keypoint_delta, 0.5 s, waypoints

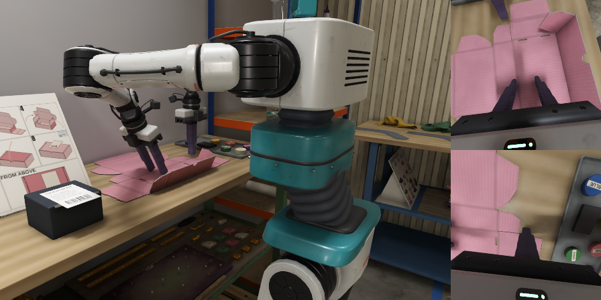R -124 336 1224, 0 100 0, 59 0 81, 0. L -219 343 1024, 25 90 35, 81 1 -58, 49. Base. Camera 361, 0 26 97, 100 -1 0

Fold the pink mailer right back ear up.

R485514495500500496504500504 L502511498503501495496502501 B500500500
